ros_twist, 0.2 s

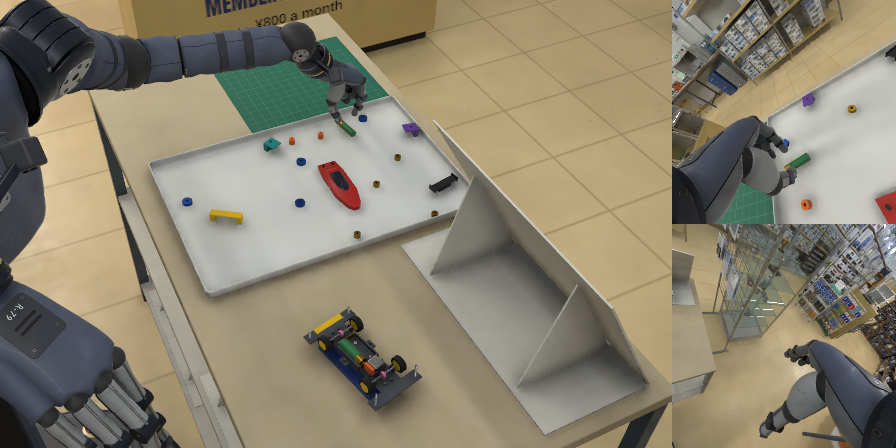R 472 -189 468, 0 0 -100, 100 0 0, 96, tips 15 -12 123, 21 106 124, 4 106 125, -13 107 122, -28 104 102. L 256 774 46, 0 0 -100, -50 -87 0, 14, tips 15 -27 124, 15 -67 125, 6 -44 74, -10 -40 66, -22 -39 60. Base. Camera 789 -418 1010, -30 65 -70, 91 42 0

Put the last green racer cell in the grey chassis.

right_twist: {linear: {x: 0.000, y: 0.000, z: 0.000}, angular: {x: 0.00, y: 0.00, z: 0.00}}
right_gripper: {position: 0.096}
right_thumb: {thumb_x: 0.000, thumb_y: 0.000, thumb_z: 0.000}
right_index: {index_x: 0.000, index_y: 0.000, index_z: 0.000}
right_middle: {middle_x: 0.000, middle_y: 0.000, middle_z: 0.000}
right_ring: {ring_x: 0.000, ring_y: 0.000, ring_z: 0.000}
right_little: {little_x: 0.000, little_y: 0.000, little_z: 0.000}
left_twist: {linear: {x: 0.002, y: -0.003, z: -0.035}, angular: {x: 0.00, y: 0.00, z: 0.00}}
left_gripper: {position: 0.014}
left_thumb: {thumb_x: 0.000, thumb_y: 0.000, thumb_z: 0.000}
left_index: {index_x: 0.000, index_y: 0.000, index_z: 0.000}
left_middle: {middle_x: 0.000, middle_y: 0.000, middle_z: 0.000}
left_ring: {ring_x: 0.000, ring_y: 0.000, ring_z: 0.000}
left_little: {little_x: 0.000, little_y: 0.000, little_z: 0.000}
cmd_vel: {linear: {x: 0.000, y: 0.000}, angular: {z: 0.00}}
